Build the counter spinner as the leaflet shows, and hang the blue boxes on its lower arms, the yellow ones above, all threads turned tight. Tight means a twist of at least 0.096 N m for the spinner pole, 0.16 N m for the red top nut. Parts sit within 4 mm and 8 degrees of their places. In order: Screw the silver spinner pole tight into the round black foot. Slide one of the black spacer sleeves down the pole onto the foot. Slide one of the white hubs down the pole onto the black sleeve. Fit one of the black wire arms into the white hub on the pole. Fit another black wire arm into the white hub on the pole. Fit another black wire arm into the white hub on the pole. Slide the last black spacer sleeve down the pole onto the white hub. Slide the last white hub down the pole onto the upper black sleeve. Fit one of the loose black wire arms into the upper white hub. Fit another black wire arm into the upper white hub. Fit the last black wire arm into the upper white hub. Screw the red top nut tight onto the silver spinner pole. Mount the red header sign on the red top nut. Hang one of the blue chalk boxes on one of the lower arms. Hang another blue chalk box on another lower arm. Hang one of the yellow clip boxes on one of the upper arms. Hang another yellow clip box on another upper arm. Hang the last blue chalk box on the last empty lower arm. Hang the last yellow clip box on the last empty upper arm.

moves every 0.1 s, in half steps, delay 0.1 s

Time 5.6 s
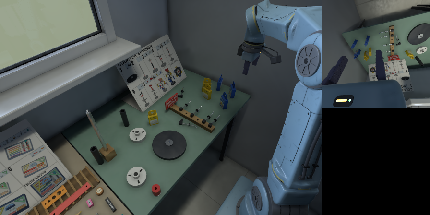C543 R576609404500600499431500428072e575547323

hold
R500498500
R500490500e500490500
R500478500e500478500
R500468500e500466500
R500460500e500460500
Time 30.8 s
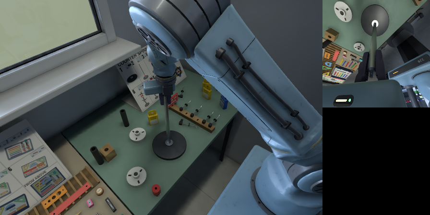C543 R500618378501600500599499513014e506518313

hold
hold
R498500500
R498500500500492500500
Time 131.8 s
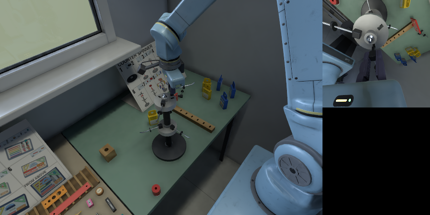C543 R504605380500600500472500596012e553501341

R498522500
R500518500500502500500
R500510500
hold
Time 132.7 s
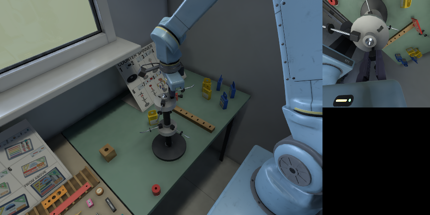C543 R503606380500600500473500596012e552502342

hold
hold
R502506500498500502500
R502512500
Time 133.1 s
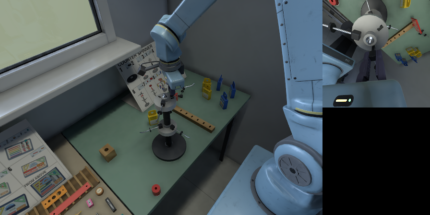C543 R503606380500600500473500596012e552502342

R500516498498498502500
R500514498
R500508500
hold
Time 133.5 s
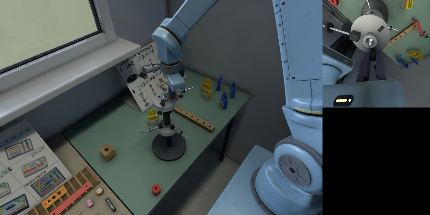C543 R504609380499600498472501596012e552503344

hold
R500510500
R500520500500500500513
R500516500
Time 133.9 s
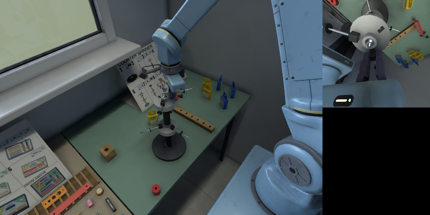C543 R504611380499600498472502596012e551503345

hold
hold
hold
R497500504
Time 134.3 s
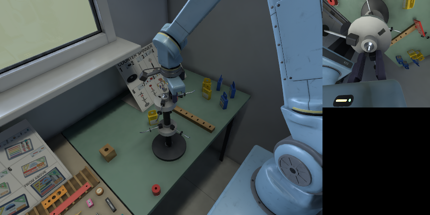C543 R504612380499600498472501596025e551504345

R497500508
R499500508
hold
R500500500
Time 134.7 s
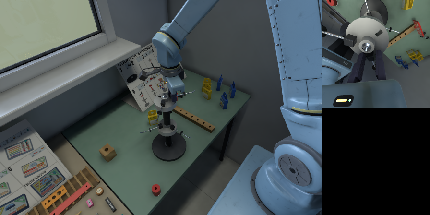C543 R503612381499600498472501596025e551504346

hold
R500498500
R500478500
R500454500
R500434500
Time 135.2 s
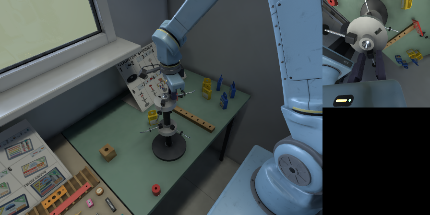C543 R503607381499600498472501596026e552502343

R500424500
R500432500
R502450500
R500474502
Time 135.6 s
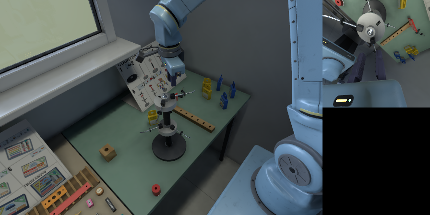C543 R503593381499600498472501596025e556498336

R500492500
hold
hold
B500499500
B500491500
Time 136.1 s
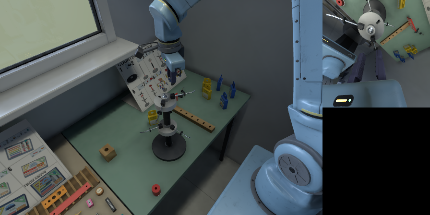C543 R503592381499600498472501596025e556498336

B500477500
B500462500
R503500505 B500453500
B500450500
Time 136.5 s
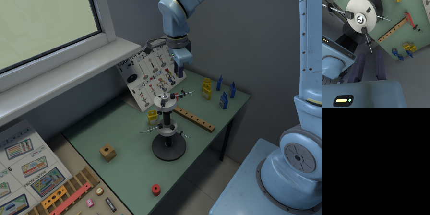C543 R511592390499600498472501596025e562498342

B500454500
B500465500
B500480500
hold
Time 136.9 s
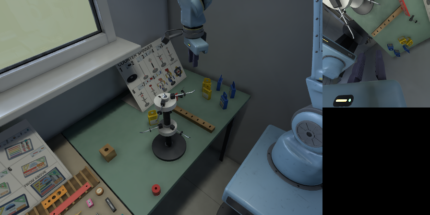C543 R525592404499600498472502596025e577498358

hold
hold
hold
hold
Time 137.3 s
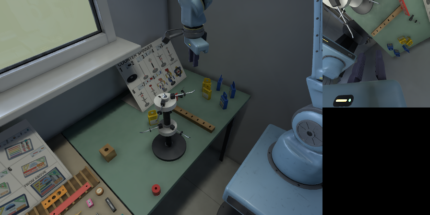C543 R524592403499600498472501596025e577498357

hold
R500516518
R500532540500498500500
R500552561496490499500
R498566570494478499495
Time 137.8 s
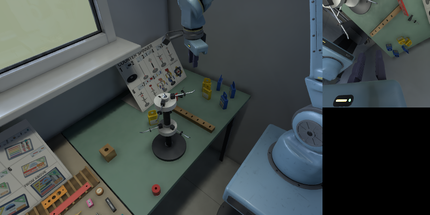C543 R524596409499600498470502595026e574502366

R497576576492466499500
R497582578488458498492
R497584578488454500500
R495586580488454502500e494588600
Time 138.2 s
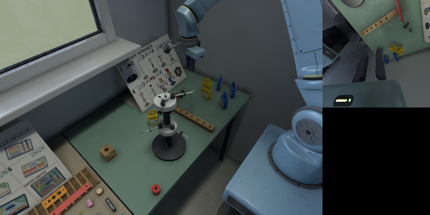C543 R524611424501600491450508586017e571513382

R495584578489456505500
R495586578489456507500
R492586576491458509500
R492588576492462511500
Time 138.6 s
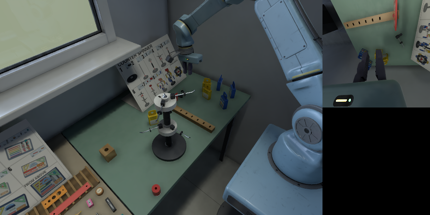C543 R522632443503598481421514559017e568539406

R490588575496464512500
R490590573498466512500
R488592571498470514500
R488594569500474514500
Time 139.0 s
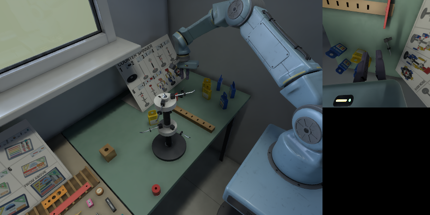C543 R521649457500598478408509538017e566558415

R490592559503480510500
R492586545503488508500
R494570527
R498550512
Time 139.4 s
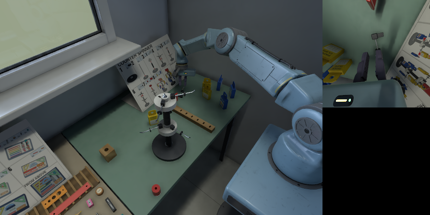C543 R519670470495597477403501523017e562586420

R497526504502500500500
hold
hold
hold
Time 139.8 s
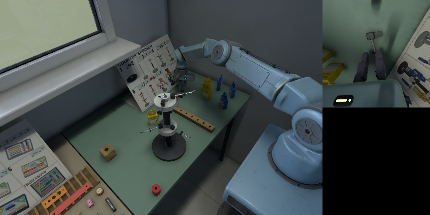C543 R519677472495597478403500523017e560594419

hold
hold
R498500500
hold
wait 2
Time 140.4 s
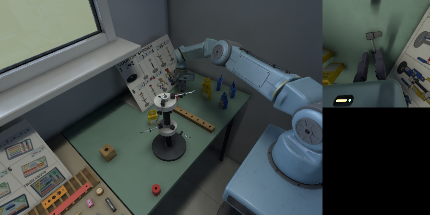C543 R518677472495597478403500523017e560594419

R501518496500498500500
R501534492500496500500
R503536490
R507528493
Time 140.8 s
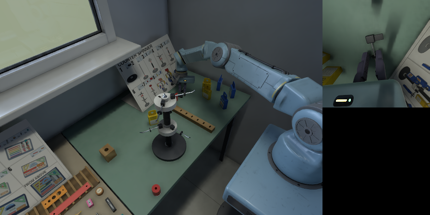C543 R519682471495597478402500521017e560597419

R507516495
hold
hold
R500500500500500498483
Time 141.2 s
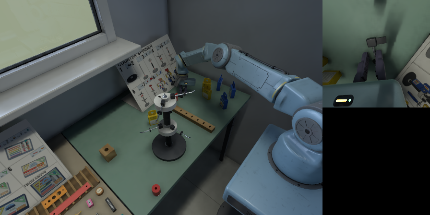C543 R519684470495597478402500521017e560597419

hold
hold
hold
hold
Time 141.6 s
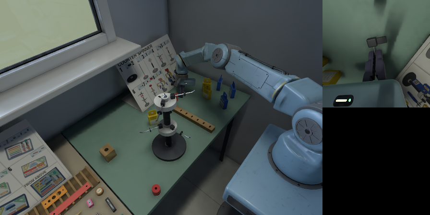C543 R519684470496597478402501521003e560598419

hold
R500498500e512500502
R500490500e510490501
R500480500e504482503
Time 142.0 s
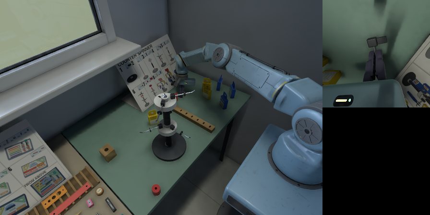C543 R520684470496597478402501521002e561598420

R498476500
R500480500
hold
R500496500
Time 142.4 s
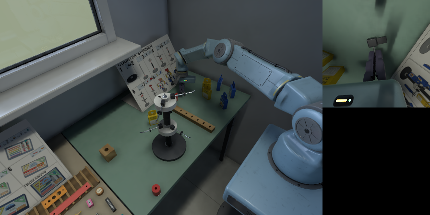C543 R519679470496597478402501521002e562593420

hold
hold
R500476498502498498500
R499450496503494494500
R494422485506486489500
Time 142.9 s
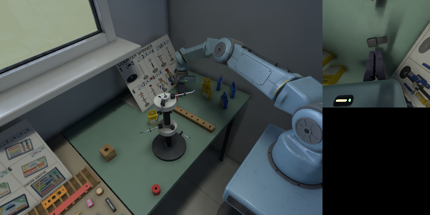C543 R519678470497598479402501520002e562591420

R487410474507480481500
R481398461512476473500
R479400451514474470500
R474404442515472468500
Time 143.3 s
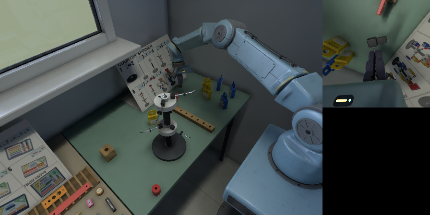C543 R516656463515598487401516505002e554565413

R473408436515474466500e446414438
R469412429517474464500
R468416425517476464500
R466420423517478462500
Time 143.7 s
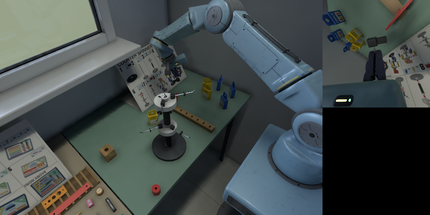C543 R511638451537593502408537491002e545551402

R467424421518478460500
R467428415518480460500
R466430410520482458500
R466432408520484456500e440484409
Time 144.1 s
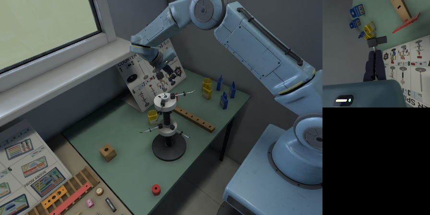C543 R504622434559578522424563484002e532540383

R465434406519484454500
R467440407517486454500
R465444400517488452500
R466450396517488448500
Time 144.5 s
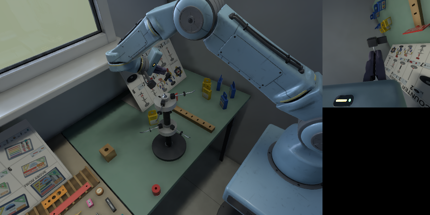C543 R496605412578547541454588487002e516538357

R466456396518490446500
R471478407515492448500
R476502424511494453500
R486522456506498471500
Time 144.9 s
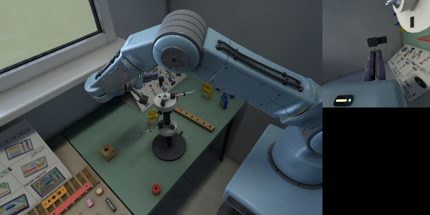C543 R491598393586514550487599495002e507544338

R494532483
R500522498
R500508498
hold
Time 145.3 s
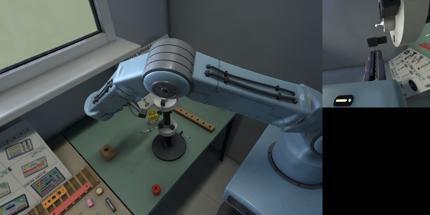C543 R489603387586501551500600498002e502552331

hold
R498510502
R496520501502498498500
R496522501
